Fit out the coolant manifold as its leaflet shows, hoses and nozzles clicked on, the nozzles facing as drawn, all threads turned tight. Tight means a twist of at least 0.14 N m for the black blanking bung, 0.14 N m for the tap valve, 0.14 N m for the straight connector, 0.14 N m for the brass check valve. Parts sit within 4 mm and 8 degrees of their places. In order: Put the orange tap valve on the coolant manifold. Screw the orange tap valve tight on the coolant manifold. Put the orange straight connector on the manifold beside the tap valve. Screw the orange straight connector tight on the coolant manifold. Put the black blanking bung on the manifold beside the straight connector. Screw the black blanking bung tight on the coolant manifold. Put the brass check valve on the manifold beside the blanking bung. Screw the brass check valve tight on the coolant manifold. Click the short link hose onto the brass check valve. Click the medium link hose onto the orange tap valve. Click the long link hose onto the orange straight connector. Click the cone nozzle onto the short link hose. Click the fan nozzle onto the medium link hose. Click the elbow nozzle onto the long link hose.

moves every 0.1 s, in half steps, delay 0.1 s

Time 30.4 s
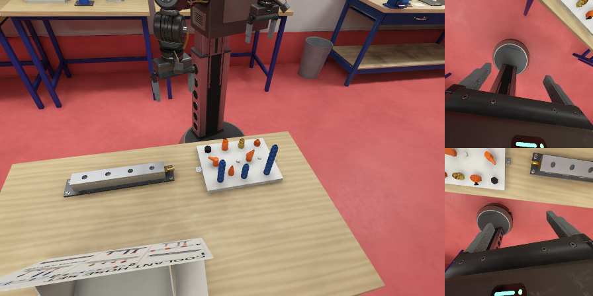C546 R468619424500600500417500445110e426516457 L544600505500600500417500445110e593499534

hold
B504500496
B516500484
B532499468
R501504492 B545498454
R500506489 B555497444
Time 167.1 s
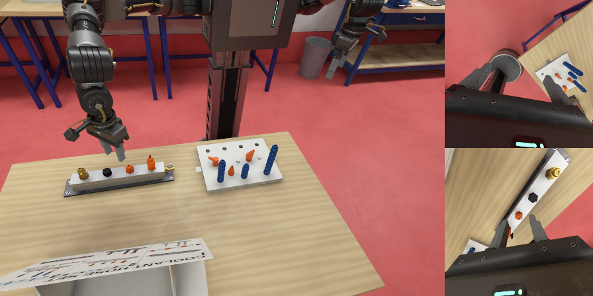C546 R433644376500600500408500540042e412557429 L606600448500600500440500420110e647504489

R621498513500460500500e544484470
R619498514501460498500
R619498514501460498500
R621498515501458498500
R619498514500460500500
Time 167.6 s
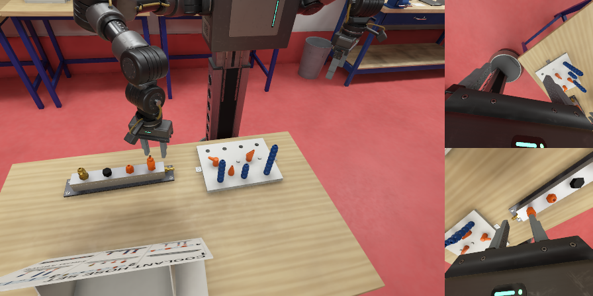C546 R464644379500600500400500505042e425555421 L606600448500600500440500420110e647504489

R619498514500460500500e577488465
R619498514501460498500
R619498514501458498500
R617498513501460498500
R617500513500460500500
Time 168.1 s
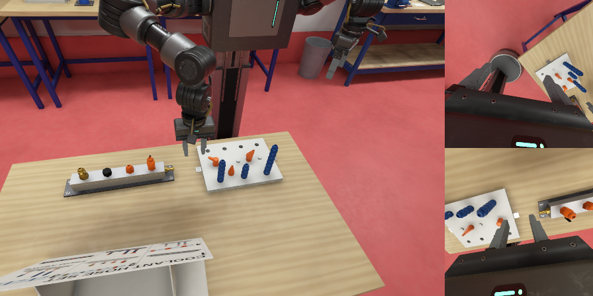C546 R493644382500600500405500470042e445553413 L606600448500600500440500420110e647504489

R619498514500460500500e601492480
R621498513500460500500e603492485
R617500513500460500500e607494491
R612508514500462500500e603504496
R594530512500468500500e590518499
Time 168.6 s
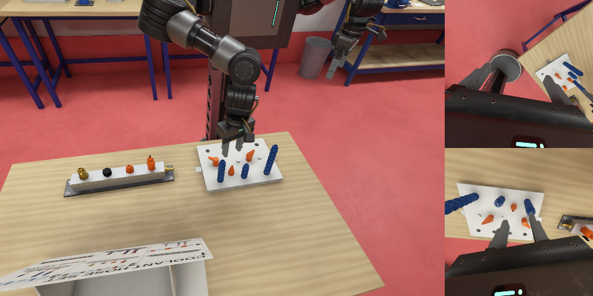C546 R523644385499600500420500439042e472552409 L606600448500600500440500420110e647504489

R571552508501476498500
R538560504500486500500
R515550500498494499500
R502530501
hold
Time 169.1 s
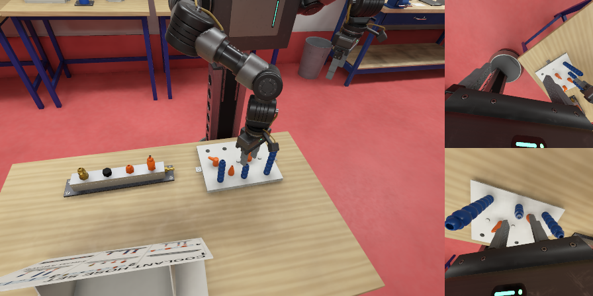C546 R533655386499600500428500430042e483559409 L606600448500600500440500420110e647504489

hold
hold
R502500501
R500510500
R500528500
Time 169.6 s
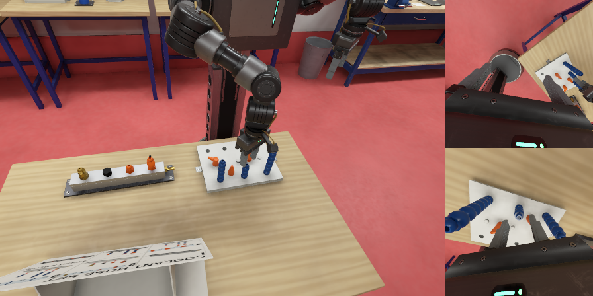C546 R533656386500600500428500430042e482560409 L606600448500600500440500420110e647504489

R500548500
R500562500
R500566500
R499566502e512540503
R499556502
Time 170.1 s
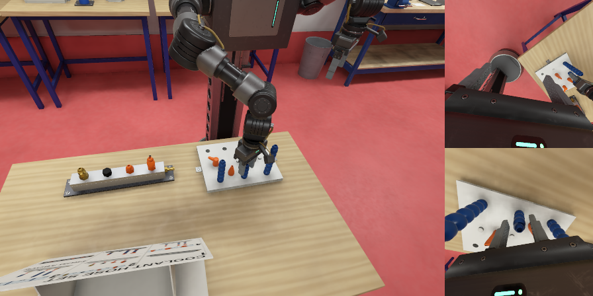C546 R533671386500600500428500430042e485571409 L606600448500600500440500420110e647504489

R500540500
R500524500
R500512500
hold
hold
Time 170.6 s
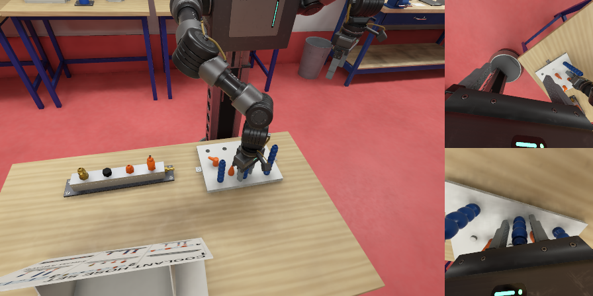C546 R533677386500600500428500430042e486575409 L606600448500600500440500420110e647504489

R499498502500500500460
R500498500500500500460
R500500500500500500461
hold
hold
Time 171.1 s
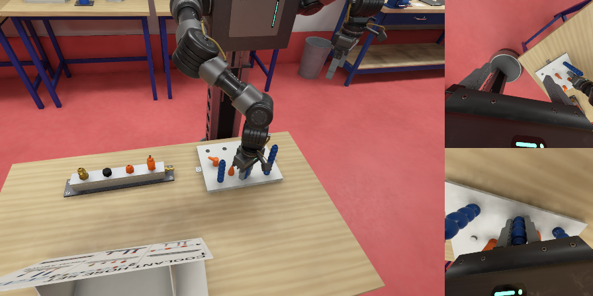C546 R533677386500600500428500430024e486575409 L606600448500600500440500420110e647504489

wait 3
R500476500
R500446500
R498412499
R493396501e476424496
R478388499e463416499
R459392494
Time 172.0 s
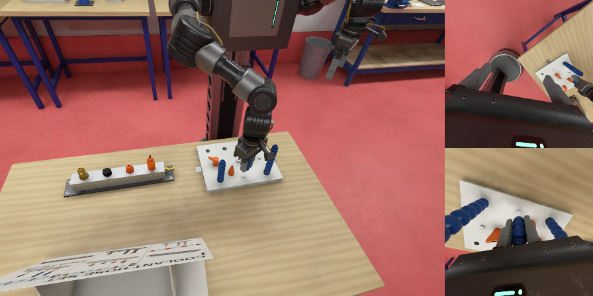C546 R532659386500600499428500430024e481560409 L606600448500600500440500420110e647504489

R429414492
R406436488
R389468487
R383488487e403484511
R377502486e399492516
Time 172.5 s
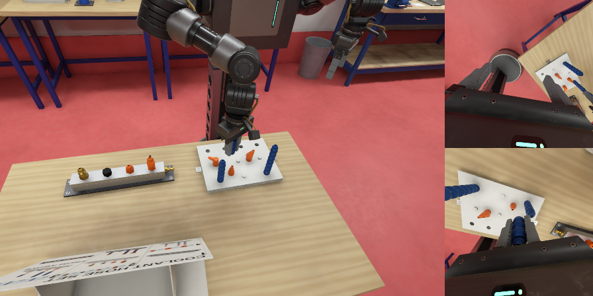C546 R512642384500600500428500430024e459550410 L606600448500600500440500420110e647504489

R379504487e403496520
R380504488e406502523
R379504487e411502528
R379504485e416502530
R379504485e422502533
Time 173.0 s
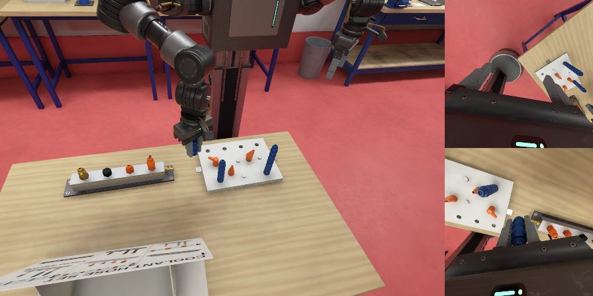C546 R484643381500600500428500430024e439550415 L606600448500600500440500420110e647504489

R381502486e428504533
R380504488e434504534
R381504486
R383504487
R379504487
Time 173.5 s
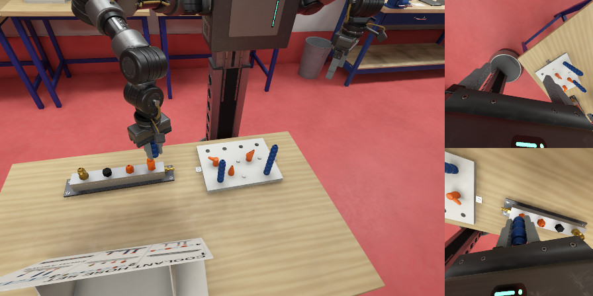C546 R454644378500600500428500430024e422551424 L606600448500600500440500420110e647504489

R379504485
R381504486
R379504487
R379504487
R381504486
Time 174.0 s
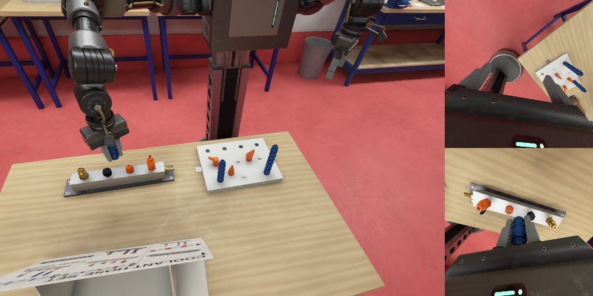C546 R424645375500600500428500430024e411554430 L606600448500600500440500420110e647504489

R394506487e499526497
R408512489
R440524493
R469532495
R490524498
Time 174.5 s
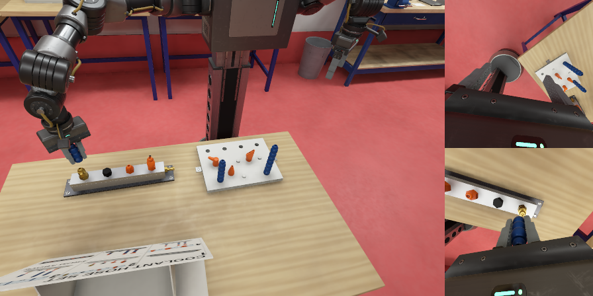C546 R399648372500600500428500430024e411560430 L606600448500600500440500420110e647504489

hold
hold
hold
R502516501
R503530499
